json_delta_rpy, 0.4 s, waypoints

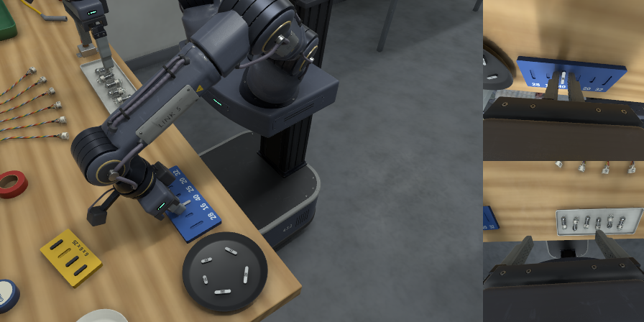R 445 4 991, 0 0 -100, 0 -100 0, 110. L 472 349 825, -44 0 -90, 0 -100 0, 15. Camera 632 780 1431, -41 -54 -74, -80 60 0

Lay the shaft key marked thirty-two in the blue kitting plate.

{"right": {"position": {"x": -0.1, "y": -0.2, "z": 0.1}, "rotation": {"roll": 0.1, "pitch": -0.1, "yaw": 0.0}}, "left": {"position": {"x": -2.6, "y": 22.2, "z": 20.8}, "rotation": {"roll": -0.1, "pitch": 0.2, "yaw": 5.5}}}
